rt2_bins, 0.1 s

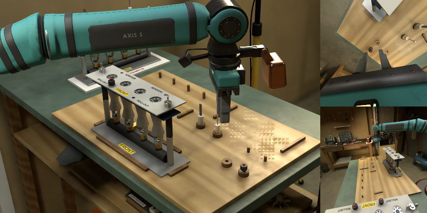R 772 -248 1025, 0 0 -100, 36 93 0, 30. Camera 218 -1101 1608, 37 79 -48, 89 -44 -5

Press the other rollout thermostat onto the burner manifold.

0 133 121 111 129 129 131 184
